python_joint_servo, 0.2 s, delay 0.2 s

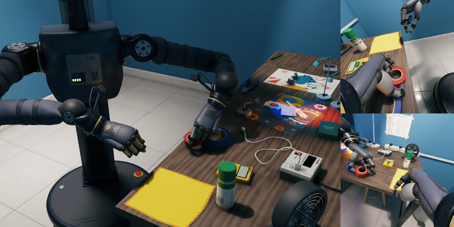R joints 84 22 -87 94 -99 34 -142, 529 132 73, -17 50 -85, 72 65 24, 0, tips 15 38 124, 16 55 125, 6 43 72, -10 40 65, -22 39 58. L joints 14 75 -10 109 105 -65 -6, 448 316 24, -20 -35 -91, -86 51 -1, 37, tips 19 -12 115, 14 -81 115, 6 -46 62, -10 -42 56, -22 -42 51. Torso joints 485. Camera 1397 18 652, -86 21 -47, 24 97 -2
right.servo_j([1.458, 0.383, -1.512, 1.639, -1.734, 0.587, -2.483])
right.gripper.move(0.000)
right.move_thumb(0.015, 0.038, 0.124)
right.move_index(0.016, 0.055, 0.125)
right.move_middle(0.006, 0.043, 0.072)
right.move_ring(-0.010, 0.040, 0.065)
right.move_little(-0.022, 0.039, 0.058)
left.servo_j([0.247, 1.301, -0.176, 1.897, 1.835, -1.133, -0.106])
left.gripper.move(0.037)
left.move_thumb(0.019, -0.012, 0.115)
left.move_index(0.014, -0.081, 0.115)
left.move_middle(0.006, -0.046, 0.062)
left.move_ring(-0.010, -0.042, 0.056)
left.move_little(-0.022, -0.042, 0.051)
torso.move(0.485)

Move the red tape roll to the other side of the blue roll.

right.servo_j([1.453, 0.394, -1.508, 1.634, -1.708, 0.587, -2.517])
right.move_thumb(0.015, 0.037, 0.125)
right.move_index(0.016, 0.057, 0.126)
right.move_middle(0.006, 0.043, 0.074)
right.move_ring(-0.010, 0.040, 0.066)
right.move_little(-0.021, 0.039, 0.059)
left.servo_j([0.260, 1.266, -0.216, 1.886, 1.790, -1.116, -0.099])
left.gripper.move(0.021)
left.move_thumb(0.017, -0.023, 0.114)
left.move_index(0.016, -0.070, 0.113)
left.move_ring(-0.010, -0.043, 0.056)
left.move_little(-0.022, -0.042, 0.050)
